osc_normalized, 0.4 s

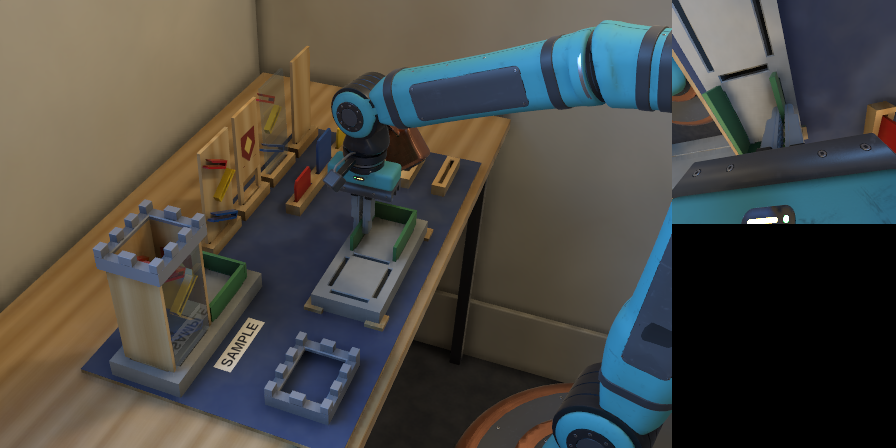R 516 -85 56, 0 0 -100, 100 4 0, 5. Camera 120 890 842, 33 -73 -60, -91 -42 0

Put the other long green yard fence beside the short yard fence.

[-0.003, 0.002, 0.000, 0.000, 0.000, 0.000, 0.49]
